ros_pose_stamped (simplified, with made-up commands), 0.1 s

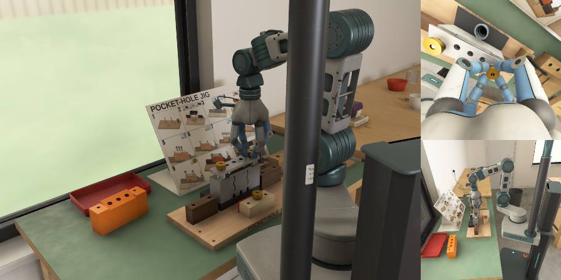R 442 30 140, -1 -1 -100, 11 -99 0, 25, tips 0 -18 156, 23 0 157, 0 26 157, -20 0 158. Base. Camera -545 455 609, 89 -27 -37, -31 -95 -4
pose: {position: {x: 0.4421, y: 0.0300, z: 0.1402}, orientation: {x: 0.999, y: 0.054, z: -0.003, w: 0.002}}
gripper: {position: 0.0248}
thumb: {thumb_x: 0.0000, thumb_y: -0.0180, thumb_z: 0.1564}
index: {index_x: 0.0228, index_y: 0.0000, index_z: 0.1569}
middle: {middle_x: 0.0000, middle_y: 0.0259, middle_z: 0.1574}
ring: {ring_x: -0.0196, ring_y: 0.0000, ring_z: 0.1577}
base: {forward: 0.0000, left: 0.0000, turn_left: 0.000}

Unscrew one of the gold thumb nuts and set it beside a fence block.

pose: {position: {x: 0.4440, y: 0.0303, z: 0.1411}, orientation: {x: 0.951, y: 0.309, z: 0.000, w: -0.001}}
gripper: {position: 0.0092}
thumb: {thumb_x: 0.0000, thumb_y: -0.0106, thumb_z: 0.1525}
index: {index_x: 0.0084, index_y: 0.0000, index_z: 0.1502}
middle: {middle_x: 0.0000, middle_y: 0.0092, middle_z: 0.1496}
ring: {ring_x: -0.0030, ring_y: 0.0000, ring_z: 0.1488}
base: {forward: 0.0001, left: 0.0000, turn_left: -0.001}
